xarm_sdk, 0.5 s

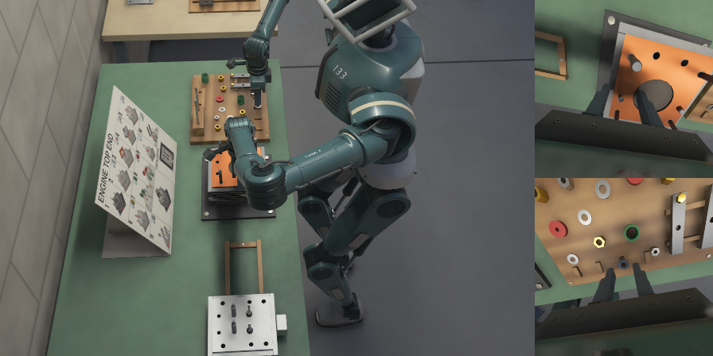R 311 -271 48, 0 0 -100, 0 -100 0, 32. L 375 104 94, -1 0 -100, 0 -100 0, 48. Base. Camera 367 1119 1382, -4 -62 -79, -100 6 1
right.set_servo_cartesian([311.4, -271.0, 48.4, 179.9, 0.0, 0.2])
right.set_gripper_position(244)
left.set_servo_cartesian([375.0, 104.4, 93.5, 179.9, 0.3, 0.2])
left.set_gripper_position(375)
base.move(0.0, 0.0, 0.0)

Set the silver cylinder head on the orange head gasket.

right.set_servo_cartesian([311.5, -271.2, 48.6, 179.9, 0.0, 0.2])
left.set_servo_cartesian([377.8, 187.1, 120.5, 179.3, 0.7, -7.3])
left.set_gripper_position(630)
